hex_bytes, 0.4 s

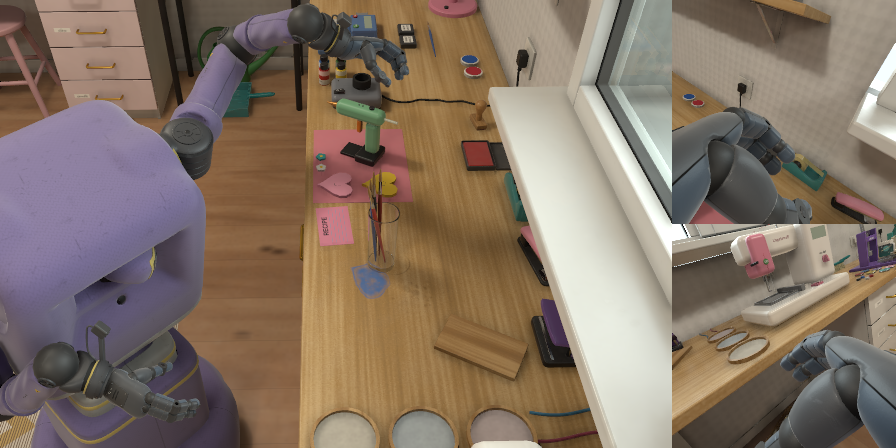R -276 1004 658, 72 51 46, 55 -2 -83, 83, tips 17 -11 104, 26 92 107, 7 92 107. L 113 711 1192, 59 60 -54, -62 -9 -78, 36, tips 17 -16 105, 26 -67 106, 7 -67 106. Camera 1069, 0 68 73, 100 0 0

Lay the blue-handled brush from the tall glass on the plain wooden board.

800800800800800800000800800800800800800800800800716716A0455C9AE96282D8008858098007AB8088007D1808
